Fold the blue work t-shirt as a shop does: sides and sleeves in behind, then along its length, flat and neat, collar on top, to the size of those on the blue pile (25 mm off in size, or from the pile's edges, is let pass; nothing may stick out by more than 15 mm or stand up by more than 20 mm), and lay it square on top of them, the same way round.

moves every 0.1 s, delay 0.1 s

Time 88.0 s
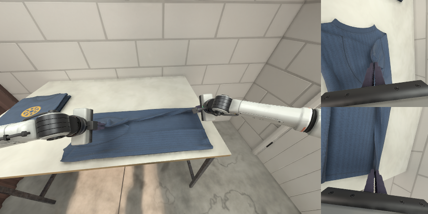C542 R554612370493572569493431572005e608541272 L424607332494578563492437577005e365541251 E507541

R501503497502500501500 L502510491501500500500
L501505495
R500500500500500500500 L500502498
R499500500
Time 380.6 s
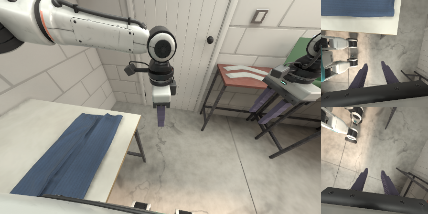C546 R597581316499600500498500600049e627516243 L500581313500600500497500600051e428501301 E508546

R500500501 L499500500 B500500454
B500500459
B500500465
R499500500 B500500471
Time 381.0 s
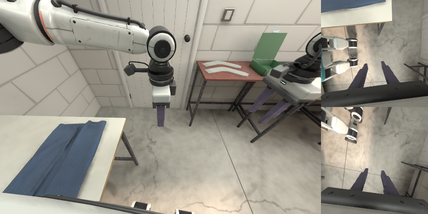C546 R597581316499600500498500600049e627516245 L499582313500600500497500600051e427501301 E508546

B500500478
L499500500 B500500484
R499500501500499500500 B500500491
B500500498
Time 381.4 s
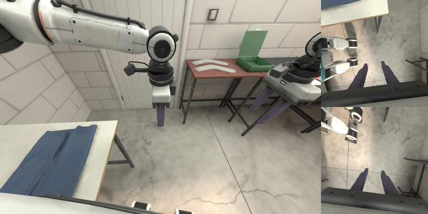C546 R597581316499600500498500600049e626516246 L499581313500600500497500600051e426501300 E508546

B501500510
B504500525
R499500501 L499500500 B506500540
B508500552
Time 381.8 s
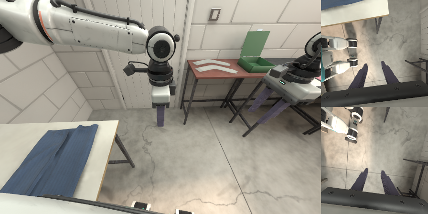C546 R597581316499600500497500600049e626516247 L499581313500600500497500600051e426501300 E508546

L499500500 B509501562
L499500500 B509501568
R499500501 B509501571
B510500569
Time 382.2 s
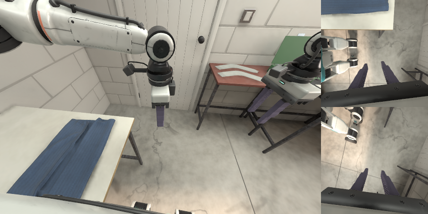C546 R596581316499600500497500600049e625515251 L499581313501600500497500600051e423501298 E508546

B509500564
B508500556
B506501545
R501499499 B504501531
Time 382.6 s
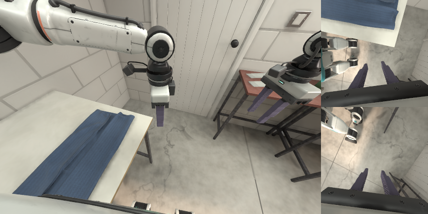C546 R596581316499600500497500600049e625515249 L499581313501600500497500600051e424501299 E508546

B502500516
R502500498 L502500500
L502500500 B500500500
B500500502
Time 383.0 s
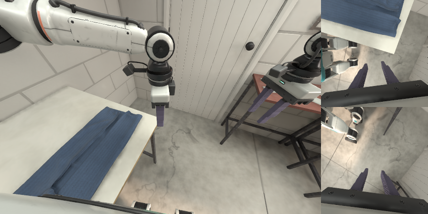C546 R597581316499600500497500600049e626516247 L499582313501600500497500600051e426501300 E508546

B501500505
B501500507
B501500508
B501500509
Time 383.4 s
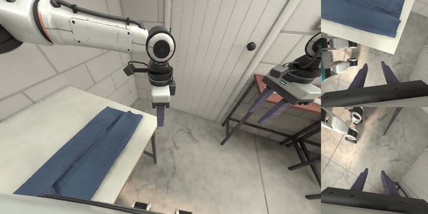C546 R597581316499600500497500600049e626516247 L499582313501600500497500600051e426501299 E508546

B502500510
B502500511
L500500500 B502500512
B502500514
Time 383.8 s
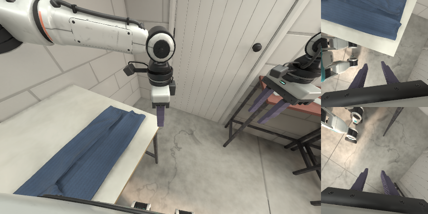C546 R597581316499600500497500600049e626516247 L499582313501600500497500600051e425501299 E508546

B502500515
B502500515
B502500516
B502500516
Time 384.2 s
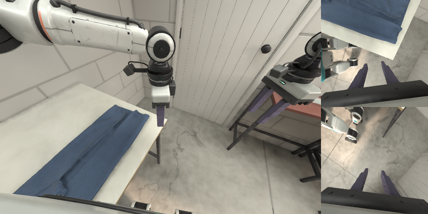C546 R597581316499600500497500600049e626516248 L499581313501600500497500600051e425501299 E508546

B502500517
B503500517
B503500518
B503500517
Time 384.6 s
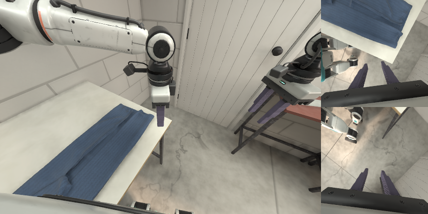C546 R597581316499600500497500600049e626516247 L499581313501600500497500600051e426501300 E508546

B502500517
B502500517
B502500517
B502500516
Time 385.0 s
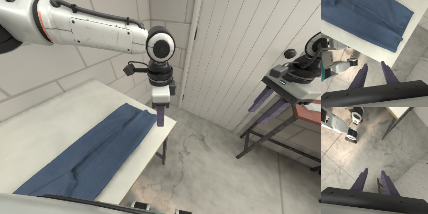C546 R597581316499600500497500600049e626516248 L499581313501600500497500600051e425501299 E508546

B502500516
B502500515
B502500514
B502500513
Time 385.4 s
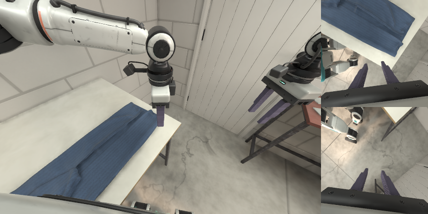C546 R597581316499600500497500600049e626516247 L499581313501600500497500600051e425501299 E508546

B502500512
B502500511
B502500510
B501500508
